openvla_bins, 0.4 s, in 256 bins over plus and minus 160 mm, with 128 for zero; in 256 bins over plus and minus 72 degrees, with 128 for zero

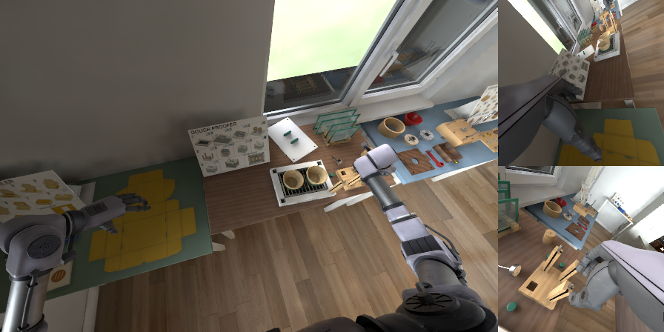R 579 18 793, -1 45 89, 97 -22 12, 41, tips 15 19 124, 23 75 126, 5 75 125, -11 40 66, -27 38 60. L -406 179 569, 0 45 89, -68 65 -33, 96, tips 15 12 123, 26 -105 124, 5 -106 125, -16 -106 122, -40 -102 103. Base. Head -17 63. Camera 1802, 0 -45 -89

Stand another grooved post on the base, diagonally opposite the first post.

130 135 144 127 128 128 110 128 128 128 128 128 128 128 128 128 128 128 128 128 128 128 128 128 128 128 128 128 255 128 128 128 128 128 128 128 128 128 128 128 128 128 128 128 128 128 128 128 128
